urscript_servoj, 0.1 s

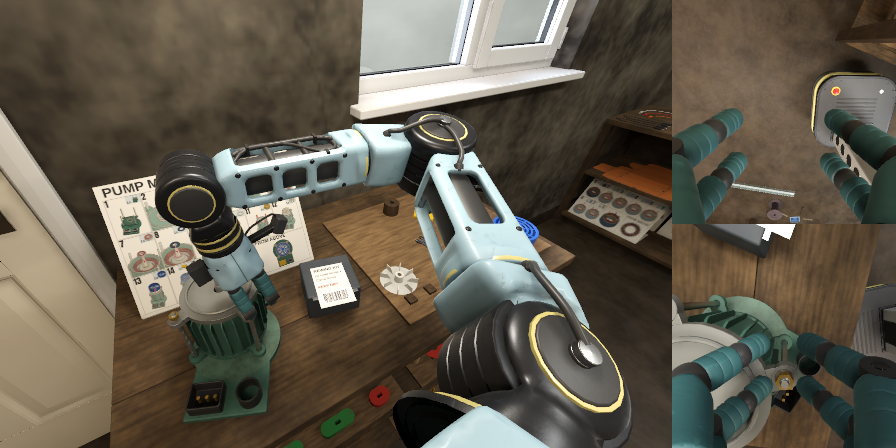R joints 108 52 -99 117 100 -99 -105, 402 -209 193, -4 -16 -99, -98 20 0, 18, tips 18 -17 131, 19 17 131, -19 17 131, -19 -17 132. L joints 129 102 -101 128 -79 115 -60, 303 400 241, 0 0 -100, 0 -100 0, 56, tips 19 36 131, 19 -36 131, -19 -37 131, -19 36 131. Torso joints 621. Base. Head -49 37. Camera 109 -65 575, 52 -60 -61, -76 -65 0
servoj([1.8931, 0.9109, -1.7282, 2.0495, 1.7497, -1.7324, -1.8254]) # right
rq_move(214) # right
set_thumb([0.018, -0.017, 0.131]) # right
set_index([0.019, 0.017, 0.131]) # right
set_middle([-0.019, 0.017, 0.131]) # right
set_ring([-0.019, -0.017, 0.132]) # right
servoj([2.2436, 1.7826, -1.7655, 2.2389, -1.3769, 2.0115, -1.0539]) # left
rq_move(127) # left
set_thumb([0.019, 0.036, 0.131]) # left
set_index([0.019, -0.036, 0.131]) # left
set_middle([-0.019, -0.037, 0.131]) # left
set_ring([-0.019, 0.036, 0.131]) # left
set_torso([0.621])
set_base([0.000, 0.000, 0.0000])
set_head([-0.8614, 0.6543])

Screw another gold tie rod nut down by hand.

servoj([1.8824, 0.9429, -1.7037, 2.1123, 1.6473, -1.6882, -2.4846]) # right
set_thumb([0.019, -0.018, 0.131]) # right
set_middle([-0.019, 0.018, 0.131]) # right
set_ring([-0.019, -0.017, 0.131]) # right
servoj([2.2442, 1.7815, -1.7646, 2.2382, -1.3758, 2.0125, -1.0533]) # left
set_index([0.019, -0.037, 0.131]) # left
set_base([0.000, 0.000, 0.0003])
set_head([-0.8597, 0.6542])
